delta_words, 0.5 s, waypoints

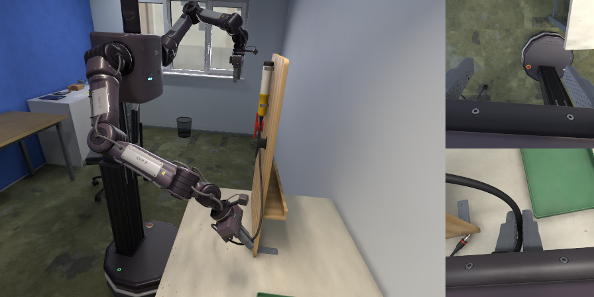R 115 564 518, 66 74 -14, -21 0 -98, 7. L 89 198 1318, 0 100 0, -21 0 -98, 110. Base. Camera 760, 2 43 90, 100 -6 0

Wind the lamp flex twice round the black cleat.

R left 5 up 114 near 58 cw 2 close 1 L right 0 B500500500
